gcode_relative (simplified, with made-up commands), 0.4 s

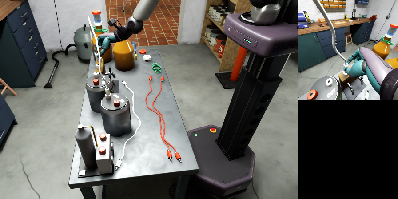R 704 -262 241, 57 18 -80, 43 -89 11, 3, tips 15 34 124, 16 60 125, 7 45 63, -10 42 56, -22 42 51. Base. Camera 754 671 726, -24 -72 -65, -95 32 0

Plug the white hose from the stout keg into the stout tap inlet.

G91 G1 X0.2 Y0.6 Z-1.7 A3.0 B1.7 C-0.3 S0.0
